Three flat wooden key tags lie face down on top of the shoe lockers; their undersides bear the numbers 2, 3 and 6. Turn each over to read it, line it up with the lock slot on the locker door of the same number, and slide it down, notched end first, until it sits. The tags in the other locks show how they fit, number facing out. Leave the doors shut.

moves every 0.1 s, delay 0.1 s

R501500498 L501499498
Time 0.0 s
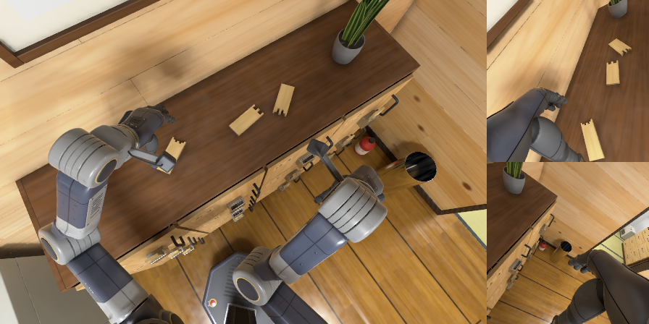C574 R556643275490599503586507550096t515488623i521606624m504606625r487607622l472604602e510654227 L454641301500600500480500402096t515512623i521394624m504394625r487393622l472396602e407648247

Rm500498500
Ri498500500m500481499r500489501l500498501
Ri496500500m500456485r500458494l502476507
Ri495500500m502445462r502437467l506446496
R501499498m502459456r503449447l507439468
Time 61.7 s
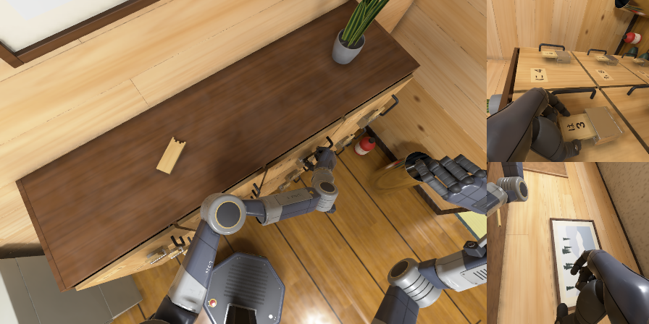C574 R592624285461534585417448483033t515514610i515580610m506544574r490541566l478539560e612683220 L564722318463574556417500445025t514481624i515426625m506455563r490458556l478459551e488656261

Lt501489498i501511498r500499499l500499500
Lt500496500i500504500r500499500l500499500
Lt500501500i500499500r500501500l500501500
Lt500502500i500498500r500501500l500501500
Lt501503500i501497500
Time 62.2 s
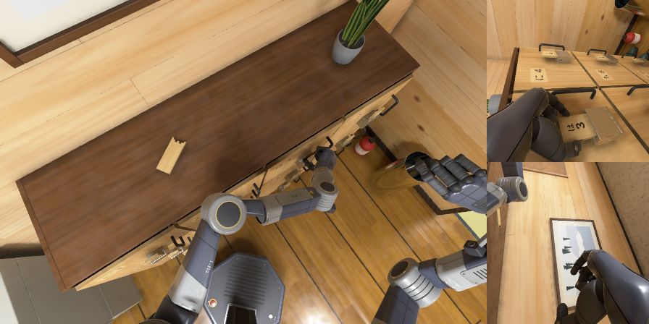C574 R592624285461534585417448483033t515514610i515580610m506544574r490541566l478539560e612683220 L564723319463574556417500445027t513482624i515426625m506455563r490458556l478458551e488656261

Lt501504500i501496500
Lt501507500i500493500m500501505r500501502l500500503
Lt501505500m500502507r500501506l501501503
Lm500501509r500501505l501501506
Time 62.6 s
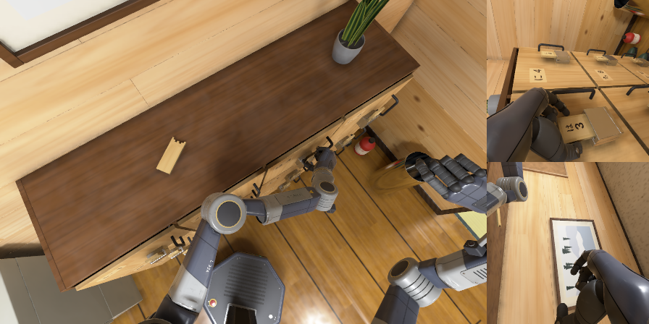C574 R592624285461534585417447483033t515514610i515580610m506544574r490541566l478539560e612683220 L564723319463574556417500445033t514487624i515421625m506456564r490459557l478459552e488656261

Lm500500506
Lm500499504r500499504l500501504
L500495497l500500502
L501491495
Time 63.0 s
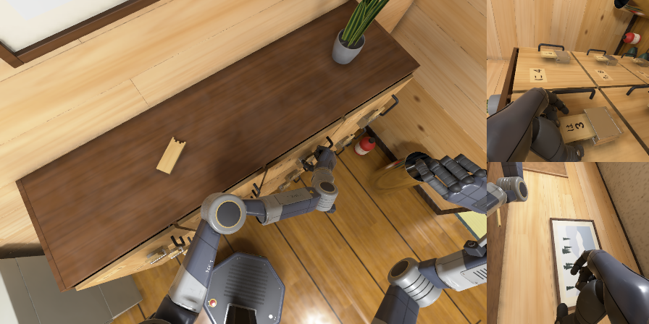C574 R592624285461534585417448483033t515514610i515580610m506544574r490541566l478539560e612683220 L564723319463574556417500445038t515490624i515417625m506457573r490460562l478461558e488656261

L502486492m500500501r500500502l501500501
L501481489498501500500
L494474483493503498500r500501501
L486471479488504497500
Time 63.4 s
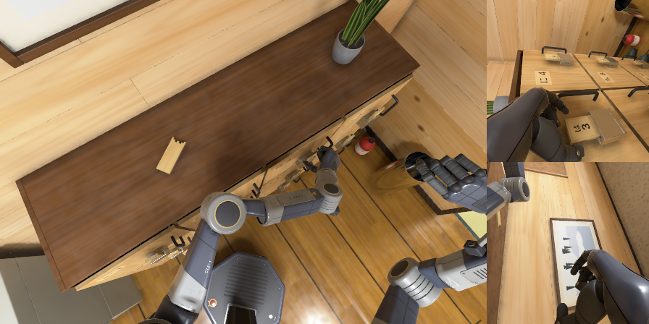C574 R592624285461534585417447483033t515514610i515580610m506544574r490541566l478539560e612683220 L565717316463575555416499445038t515490624i515417625m506456574r490459566l479461559e488653261

L481470477486505497500
L480470476485506496500e467482507
L481471476484506496500e468485505
L481471476484505497500e470489503
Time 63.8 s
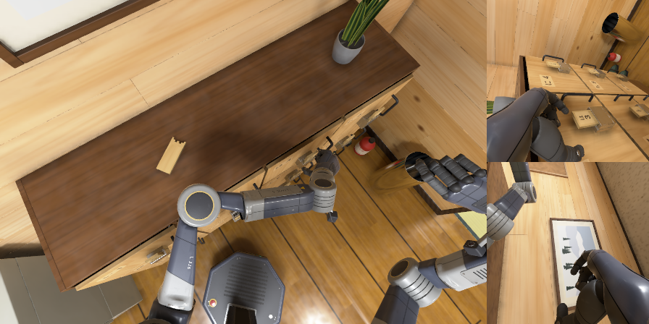C574 R592624285461534585417448483033t515514610i515580610m506544574r490541566l478539560e612683220 L559705305472586542412494452038t515490624i515417625m506456574r490460566l479461560e473644264

L481471476484505497500e472492502
L482473477484506496500e474497502
L485478482486505497500e480499501
L488484487490503498500
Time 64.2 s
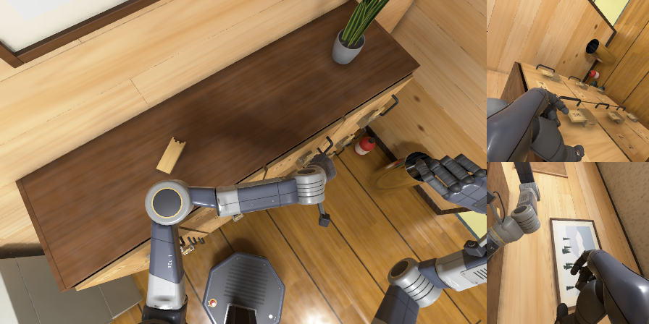C574 R592624285461534585417447483033t515514610i515580610m506544574r490541566l478539560e612683220 L553693294480595523408490462038t515490624i515417625m506456574r490460566l479461560e460640265

L493491493
L497497497
L499499498499500500500
hold
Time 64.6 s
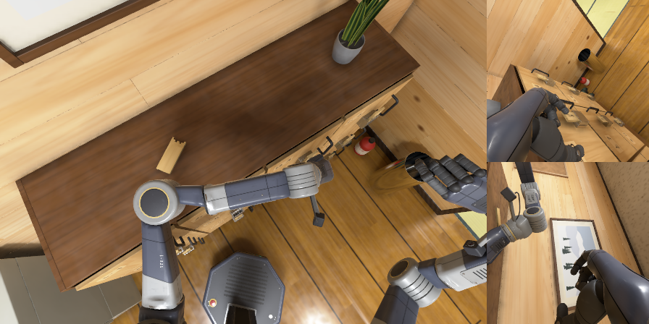C574 R592624285461534585417448483033t515514610i515580610m506544574r490541566l478539560e612683220 L550689291482597515407488466038t515490624i515417625m506456574r490460566l479461560e457639265

hold
Lt500502501i500496501
Lt500509501i500489501
Lt500516500i500483500
